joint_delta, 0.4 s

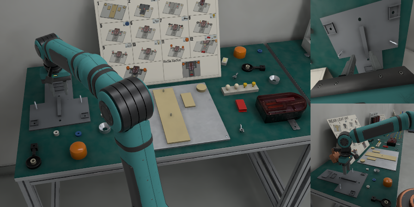R joints -23 10 97 0 73 23, 695 265 71, 0 -1 -100, 0 100 -1, 40. Base. Camera -460 141 1035, 71 -17 -68, -23 -97 1

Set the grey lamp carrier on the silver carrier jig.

R490508497503493509500 B500500500
